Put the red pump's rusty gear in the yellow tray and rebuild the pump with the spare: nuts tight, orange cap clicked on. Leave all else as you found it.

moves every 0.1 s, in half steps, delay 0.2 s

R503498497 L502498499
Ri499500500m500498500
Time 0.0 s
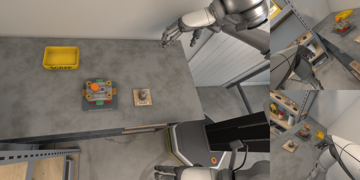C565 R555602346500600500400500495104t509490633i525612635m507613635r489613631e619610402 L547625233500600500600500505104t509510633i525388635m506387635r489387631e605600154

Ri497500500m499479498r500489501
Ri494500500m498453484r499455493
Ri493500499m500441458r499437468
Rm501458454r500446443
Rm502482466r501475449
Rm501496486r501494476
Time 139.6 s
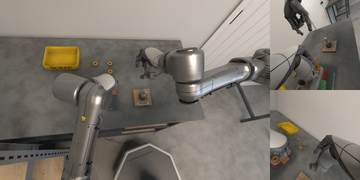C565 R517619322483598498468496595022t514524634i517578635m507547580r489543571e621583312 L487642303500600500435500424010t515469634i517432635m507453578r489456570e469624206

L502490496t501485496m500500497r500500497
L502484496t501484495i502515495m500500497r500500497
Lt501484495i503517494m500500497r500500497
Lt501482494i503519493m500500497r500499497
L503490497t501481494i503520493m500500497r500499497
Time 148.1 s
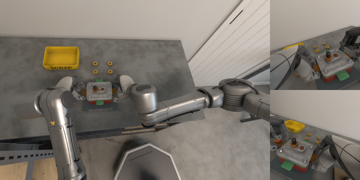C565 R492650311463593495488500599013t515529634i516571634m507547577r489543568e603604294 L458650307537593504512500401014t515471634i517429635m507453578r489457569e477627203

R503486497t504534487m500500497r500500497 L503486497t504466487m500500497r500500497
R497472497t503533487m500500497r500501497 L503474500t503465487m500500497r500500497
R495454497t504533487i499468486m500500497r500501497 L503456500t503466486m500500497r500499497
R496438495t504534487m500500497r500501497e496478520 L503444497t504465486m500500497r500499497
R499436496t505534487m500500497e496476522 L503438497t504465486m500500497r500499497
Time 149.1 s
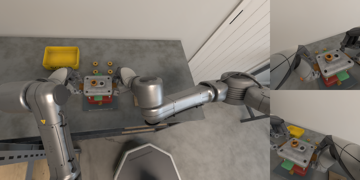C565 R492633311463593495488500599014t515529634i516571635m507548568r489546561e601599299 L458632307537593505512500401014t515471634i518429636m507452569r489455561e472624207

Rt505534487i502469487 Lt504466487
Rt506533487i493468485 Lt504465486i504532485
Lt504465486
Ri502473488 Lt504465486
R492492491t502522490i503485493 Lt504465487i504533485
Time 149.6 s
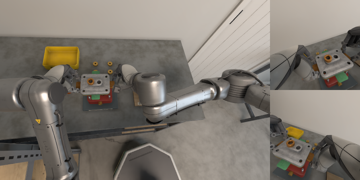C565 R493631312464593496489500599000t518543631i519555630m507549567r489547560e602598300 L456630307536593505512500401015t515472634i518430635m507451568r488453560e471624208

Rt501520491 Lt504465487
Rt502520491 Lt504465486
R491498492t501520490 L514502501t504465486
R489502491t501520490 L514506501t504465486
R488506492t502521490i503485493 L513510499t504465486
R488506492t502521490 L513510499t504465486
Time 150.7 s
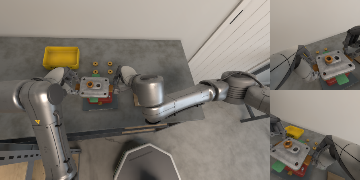C565 R493634312464593496488500599003t516537633i517564634m507546579r489544570e602599299 L456634307537593504511500401015t515473634i518431635m507451568r488453560e471624207

Lt504465486
Rt499493501 Lt504464486
Rt499495501 Lt504464486
R492496491t499495501 L514500501t504464486
Lt504464486
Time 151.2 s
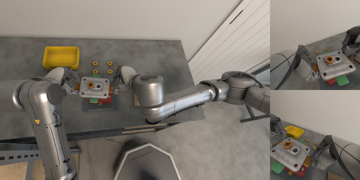C565 R493634312464593496488500599006t516534634i517567636m507547580r489544572e602599299 L456633307536593504510500401015t515473634i518432635m507451568r488453560e470624207

Lt504464487
R503498497500500500500 L502494499500500500500t504464486
Rt500498501 Lt504464486
R502498499 Lt504464487
Rt501503500 Lt504465487
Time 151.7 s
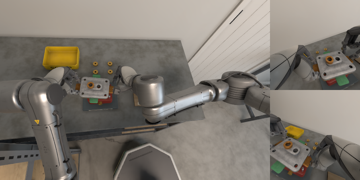C565 R493634312464593496488500599010t515531635i517567636m507547580r489544572e602599299 L456633307536593504509500400015t515473634i518431635m507451568r488453560e470623207

Rt501503499 Lt504465487
R503500497501502502500i500502500 Lt504465487
R508500493502504506500t500498499i500505500 Lt504464487
R511502488504506507500t499493499i500508500 Lt504464487
R512504487504506507500t498488499i499510500 Lt504464487
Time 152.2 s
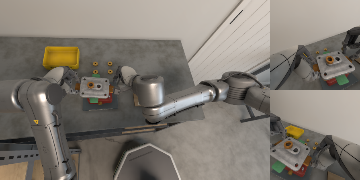C565 R493634312464593496489500599009t515532635i517567636m507547580r489544572e602599298 L456633307536593504510500401015t515473634i518431635m507451568r488453560e470624207

R508506485505508509500t498489500i499510500 Lt504464487
R505506485505508509500t499494500 Lt504464487
R502506485507508508500i500504500 Lt504464487
R498502489505506506500 Lt504464487
R492502491502504506500 Lt504464487
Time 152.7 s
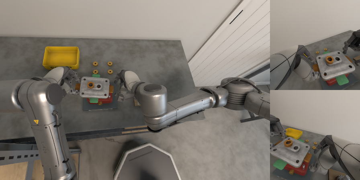C565 R494636309457590502495495600027t514520634i516581636m507547580r489544572e604605294 L456633307536593504510500401015t515473634i518431635m507451568r488453560e470624207

R489500494 Lt504465487
R489498496 Lt504464487
R489496499e483492504 Lt504464487
R489496499 Lt504464487
R490496498 Lt504464487
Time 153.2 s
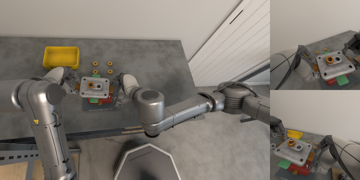C565 R492636307454589505498493600028t514520634i516582636m507547580r489544572e602606292 L456633307536593504510500401015t515473634i518431635m507451568r488453560e470624207

R493496498 Lt504464487
Lt504464487
Lt504464487
Lt504464487
Lt504464487
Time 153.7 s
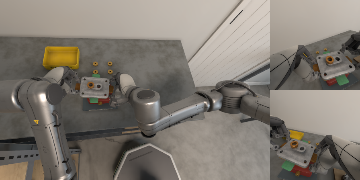C565 R489636307454589505498493600028t514520634i516582636m507547580r489544572e599605292 L456633307536593504510500401015t515473634i518431635m507451568r488453560e470624207

R502498499t501504500i500496500 Lt504464487
R502496499t501507500i500492500 Lt504464486
Rt502510500i500489500 Lt504464486
Rt502511500i500493499 Lt504464487
Rt500503500i500493499 Lt504465487
Rt500503499i501493499 Lt504464487
Rt501515495i503480494m500500498r500500497 Lt504464487
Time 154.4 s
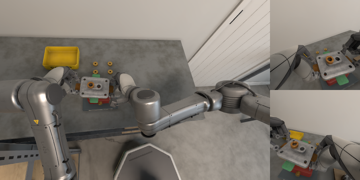C565 R489636307454589505498493600015t515528635i516573636m507547580r489544572e599605292 L456633307536593504510500401015t515473634i518431635m507451568r488453560e470624207

Rt503529489i505470488m500500496 Lt504464487
Rt503534487i506466485r500500497 Lt504464487
Rt503535487m500500496r500500497 Lt504464487
R503496497t503534487m500500497r500500497 Lt504464487
Rt503534487m500500497r500500497 Lt504464487
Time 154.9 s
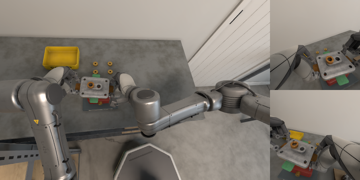C565 R489636307454589505498493600013t515529634i516570635m507547576r489544568e599605292 L456633307536593504510500401015t515473634i518431635m507451568r488453560e470624207

Rt504534487m500500497r500500497 Lt504464486
Rt504534487m500500497r500501497 Lt504464486
Rt504534487m500500497r500501497 Lt504464486
Rt504534487m500500497r500501497 Lt504464487
R503492500t504534487m500501497r500501498 L504492499499498498500t504464487
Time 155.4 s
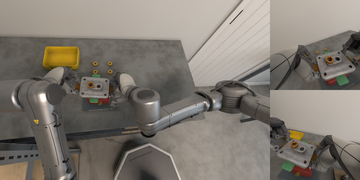C565 R489636307454589505498493600013t515529634i517571635m507547571r489545563e599605292 L456633307536593504510500401015t515473634i518431635m507451568r488453560e470624207

R503488503499496498500t504534487r500501498 L503490500497496497500t504464487
R501482507496494495500t504534487m500501499r500501499 L503488500496494495500t504464487
R502478509495492494500t504534487 L503486500496492495500t504464486
R502476509495492494500t504534487 L503486500495492494500t504464486
R502478509495490494500t504534487 L504486499493490492500t504464487
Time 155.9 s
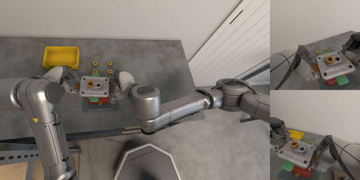C565 R489634309457590501495496600014t515529634i517571635m507548568r489546560e599603294 L456632307539592503514497401015t515473634i518431635m507451568r488453560e470623208

R502480509495492494500t504534487 L503486500495492494500t504464487
R502484506496494495500t504534487 L503488500495494497500t504464487
R501488502t504534487 L503492500496496498500t503464487
R502492499500498500500t504534487 Lt503464487
Rt504534487 Lt503464486
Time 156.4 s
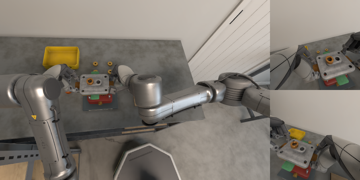C565 R489631311461592495489500599014t515529634i517571635m507548568r489546560e599599298 L456630307543590501519492402015t515473634i518431635m507451568r488453560e470623211

Rt504534487 Lt504464486
Rt504534487 Lt503464486
Rt504534487 Lt503464486
Rt504534487 Lt503464487
Rt504534487 Lt503464487
R504494507t504534487e499490508 L504494507t503464487
R504494529t504534487e505484514 L505494530t503464486
R505496554t504534487e509480519 L506494553t503464486
R508496573t504534487e511478522 L508494573t503464486
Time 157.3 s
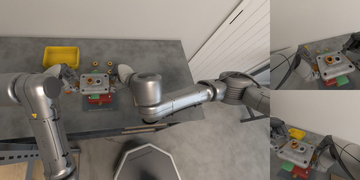C565 R489630313461592495489500599014t515529634i517571635m507548568r489546560e599598299 L456630310543590501519492402015t515473634i518431635m507451568r488453560e470622213

R509494580t504534487e510474523 L510494581t503464487
R509490580t504534487e507474523 L508494583t503465487
R509494580t504534487e504476520 L507496581t503465487
R507500578t504534487e502478517 L507500581t503465487
R509512574t504534487e498482513 L509510577t503464487
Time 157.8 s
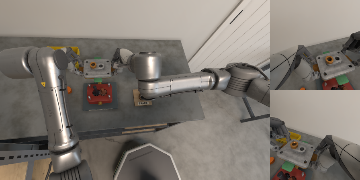C565 R490630334461592495488501599014t515529634i517571635m507548568r489546560e602592304 L457631330543590500519491402015t515473634i518431635m507451568r488453560e469616229

R509528569t504534487e494492505 L508528570t503464486
R508546554t504534487e489502496 L507546557t503464486
R504562539t504534487e484512488 L504560541t503465487
R506572522t504534487e483520480 L504570523t503465487
R504574507t504534487e482526476 L502574509t503465487
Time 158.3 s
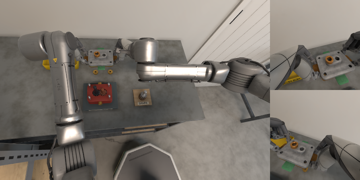C565 R491641350461592495488501599014t515529634i517571635m507548568r489546560e601591305 L458641347543590500519491402015t515473634i518431635m507451568r488453560e471609240

R503570497t504534487e480526475 L503568500t503464487
R503554495t504534487e480522477 L503554497t503464487
R503536495t504534487e484514485 L503536497t503464487
R503526495t504534487 L503524497t503464487
R503516497t504534487 L503514497t503464486
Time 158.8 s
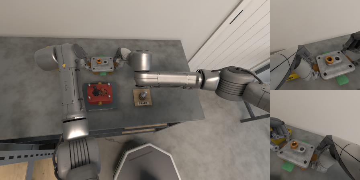C565 R491657352461592495488500599014t515529634i517571635m507548568r489546560e598597300 L458657348543590501519492402015t515473634i518431635m507451568r488453560e473610241

R503504497t504534487 L503504497t503464486
Rt504534487 Lt503464486
Rt504534487 Lt503464486
Rt504534487 Lt503464486
R503496497t502521493i503479493 L504498499t502478494i502520493
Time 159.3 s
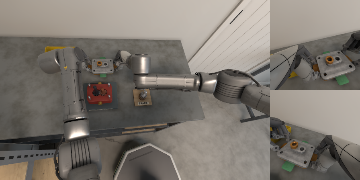C565 R491660352461592495489500599014t515529634i517571635m507548568r489546560e597598298 L458660348543590501519492402015t515473634i518431635m507451568r488453560e474610241

Rt500504499i500496499 Lt500496499i500504499
Rt500499500i500501500 L503496497t500501500i500499500
hold
Rt500499500i501500500 Li500499500
Ri501500500 Lt500500499
Rt500496500i501503500 Lt499503500i500496500
Rt499493500i500508500m500499505r500498504 Lt499506500i500491500m500501505r500502504
Rt499493500i500510499m500498507r500497507 Lt499508500i499488500m500502508r500501505
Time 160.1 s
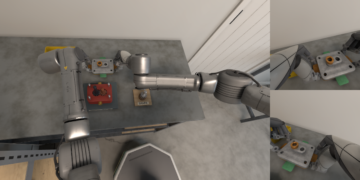C565 R491660351461592495488500599018t515527634i517574636m507548568r489546560e597598298 L458660348543590501519492402019t514475634i518429636m507451568r488453560e474610241

Ri499510499m499499509r500497507 Li498489500m500502508r501501506
R502498499m499500507r500499506 Li498497500m500500506r501501506
Ri500501500r500500504 Lt500499500i499501500m500500505r500501505
Ri500497501r500501503 Lt500497500r500502504
Ri500496501m500500501 Lr500501503
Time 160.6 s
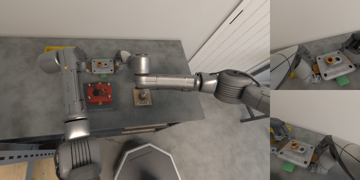C565 R491660351461592495488500599030t513520634i516586635m507547578r489543569e597598298 L458660348543590501519492402032t513483634i516416636m507453577r489455568e474610241

R503490497 L502490499
R503476497t500501500i500498500 L502476499
R503460497i500498500 L503460497
R506444495502496496500i500499500 L503444497501502502500
R514434483502494493500e521470530 L505428496502506506500
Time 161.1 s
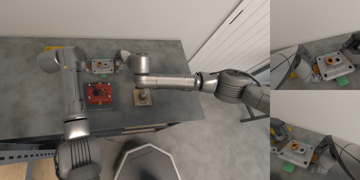C565 R491657351461592495489500599028t513520634i516582636m507547580r489544571e598597300 L458657348543590501519492402029t514480634i516418636m507453580r489456571e473610241

R531428462503492492500 L509410492502510514500
R545428445504490489500 L516406478503514519500
R554428437504488489500 L530414455503516521500
R554428434504488489500e551474525 L542434432501516520500
R554430434502490487500e545470524 L551458416501518520500
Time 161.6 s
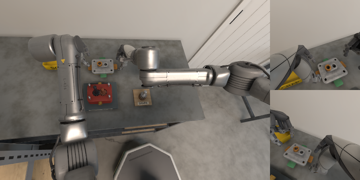C565 R498640344467594496482498598028t514520634i516581636m507547580r489544571e609592306 L460638345533594500513496401029t514480634i516418636m507453580r489456571e471611238

R554432434504490486500e538470522 L553476409503518521500
R553436436504488486500 L555488407501518523500
R549444441502488487500 L555492407500518521500
R542458450502490487500 L553496409501518520500
R529474464502492490500 L547504420500516518500
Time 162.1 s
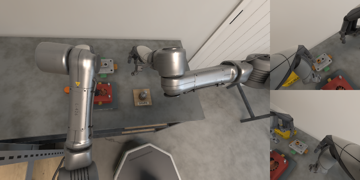C565 R512623328477597498473496596028t514520634i516581636m507547580r489544571e620585311 L472629324513599500499500400029t514480634i516418636m507453580r489456571e473621221

R514488480 L532520446500514516500e513518454
L518528471501510510500
L508522491
hold
hold
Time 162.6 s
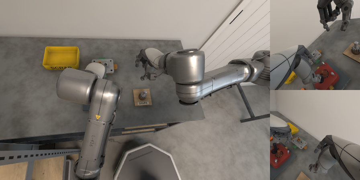C565 R517619322482598498469496595028t514520634i516581636m507547580r489544571e621584312 L479633310500600501488501401029t514480634i516418636m507453580r489456571e476625209

hold
hold
hold
hold
L500516497
L499534496
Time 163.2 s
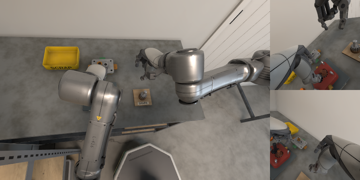C565 R517619322482598498469496595028t514520634i516581636m507547580r489544571e621584312 L479633310500600500487500401029t514480634i516418636m507453580r489456571e476625209

L500542497
L500538497
L502530499
L502522499
L502510499
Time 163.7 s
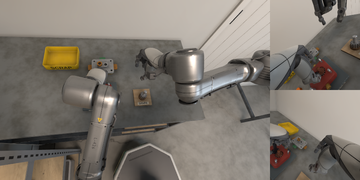C565 R517619322482598498469496595028t514520634i516581636m507547580r489544571e621584312 L479642309500600500487500401029t514480634i516418636m507453580r489456571e477627205

L500504497498500501500
hold
hold
Li500502500
Lt501496500i500505500
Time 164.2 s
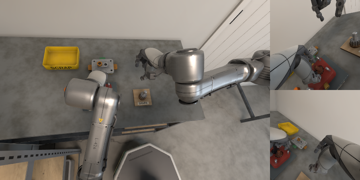C565 R517619322482598498469496595028t514520634i516581636m507547580r489544571e621584312 L479644310500600500487499401029t514480634i516418636m507453580r489456571e477627205

Li500505500
Li500506500
Lt501497500i500506500
Lt501497500i500506500
Li500506500
Lt500497501i500506500
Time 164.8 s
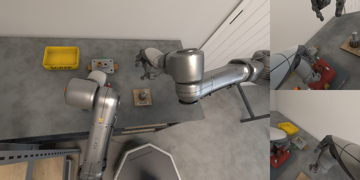C565 R517619322482598498469496595028t514520634i516581636m507547580r489544571e621584312 L479644310499600500487499401020t514476634i516426636m507453580r489456571e477627205

Lt500497501i500506500
Lt501496500i501506500
Lt501494500i501506500
Lt501494500i501506500
Lt501495500i500501500
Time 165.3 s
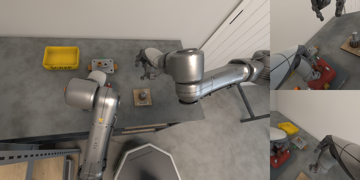C565 R517619322482598498469496595028t514520634i516581636m507547580r489544571e621584312 L479644310499600500487499401011t515471634i517435636m507453580r489456571e477627205

Lt501494500
Lt501494500i500500499
Lt501495500
Lt501495498i501507498
Lt502485494i503518494m500500498r500500498
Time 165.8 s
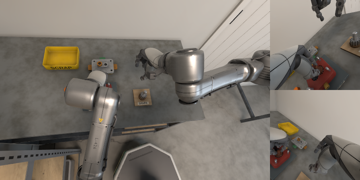C565 R517619322482598498469496595028t514520634i516581636m507547580r489544571e621584312 L479644310499600500487499401003t516463635i517436636m507453580r489456571e477627205

Lt503475490i505527489m500500496r500500497
Lt503472488i505529487r500500497
L503494497t503472488m500500497r500500497
L503478497t503472488i505527487m500500497r500500497
L502458499t503473488m500500497r500500497
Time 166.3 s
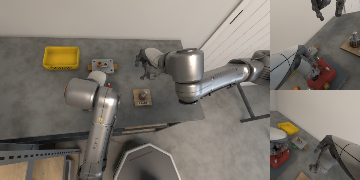C565 R517619322482598498469496595028t514520634i516581636m507547580r489544571e621584312 L479644310500600500487500401000t516462634i517439635m507453577r489456568e477627205

L502446499t503473489m500500497r500500497
L502440499t503473489m500500497r500499497
L502430499t503473489m500500497r500499497
L500418500500498500500t503473489m500500497r500499497
L494412505500496500500t503473489m500499497r500499498
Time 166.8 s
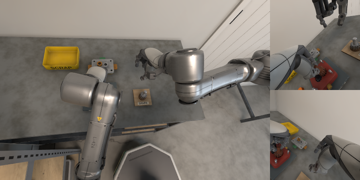C565 R517619322482598498469496595028t514520634i516581636m507547580r489544571e621584312 L479634309500600500487500401000t517462634i518438636m507453572r489456563e475625210

L482416516500494500500t503473489
L458446540500492500500t503473489m500499498r500498499
L436482561500492500500t503473489
L424504571500492500500t503473489
L420510572500492500500t503473489
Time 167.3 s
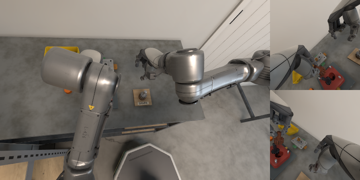C565 R517619322482598498469496595028t514520634i516581636m507547580r489544571e621584312 L473616315500600500492500400001t517462634i518438636m507452568r489454560e468618223

L421510571501490502500t503473489
L421510571503490500500t503473489
L423510573503490500500t503473489
L423510573501490502500t503473489
L424514571503490503500t503473489
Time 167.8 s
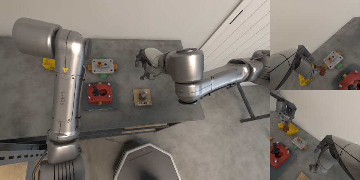C565 R517619322482598498469496595028t514520634i516581636m507547580r489544571e621584312 L455619332501600499499499400001t517462634i518438636m507452568r489453560e463610232

L424522568503492503500t503473489
L433540561503492503500t503473489
L444556549503490503500t503473489
L467562529503490503500t503473489
L485554513503492503500t504473489
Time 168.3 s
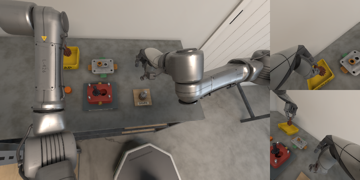C565 R517619322482598498469496595028t514520634i516581636m507547580r489544571e621584312 L434626352501600499507498400001t517462634i518438636m507452568r489453560e459596247

L498534501t504473489
Lt504473489
Lt504473489
L502496499t504473489
Lt504473489
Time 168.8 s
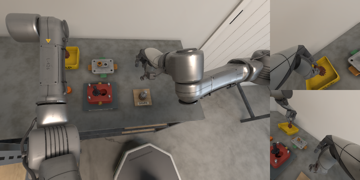C565 R517619322482598498469496595028t514520634i516581636m507547580r489544571e621584312 L430636355500600500512500401001t517462634i518438636m507452568r489453560e461597248

Lt504473489
Lt504473489
Lt504473489
Lt504473489
L503496497t504473489
Lt504473489
L503494497t504473489
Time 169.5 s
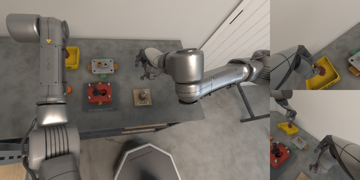C565 R517619322482598498469496595028t514520634i516581636m507547580r489544571e621584312 L430636355500600500512500401001t517462634i518438636m507452568r489453560e461596248

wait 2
L503496497
hold
L505506496
L508524493
L506540492
